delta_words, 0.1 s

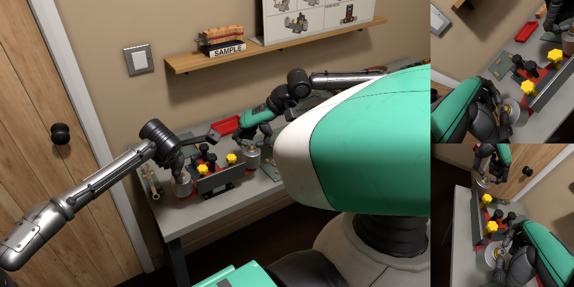R 80 492 606, 0 100 1, -99 -1 16, 10, tips 17 29 106, 18 64 107, 6 43 74, -10 40 66, -21 39 59. L -120 492 503, 0 100 0, 18 0 -98, 10, tips 18 -29 106, 18 -65 108, 6 -43 74, -10 -40 66, -22 -40 59. Base. Camera 627, -3 62 79, 100 5 0

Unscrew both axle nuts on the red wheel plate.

R near 1 cw 15 close 1t500500500i500500500m500500500r500500500l500500499 L away 1 tipaway 1 cw 24 open 1t500500500m500500500r500500500l501500500 B500500500
